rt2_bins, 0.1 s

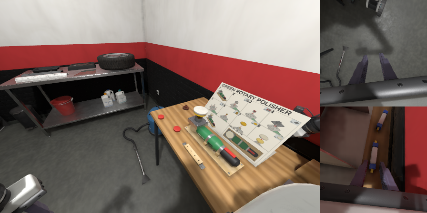R 272 -806 53, 56 -5 -83, 0 -100 7, 35. L 350 241 95, 0 0 -100, -51 86 0, 35. Base. Head -26 34. Camera 150 -38 544, 74 -36 -56, -43 -90 0

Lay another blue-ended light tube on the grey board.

0 132 128 121 128 128 128 186 128 128 128 128 128 128 186 128 128 128 128 128
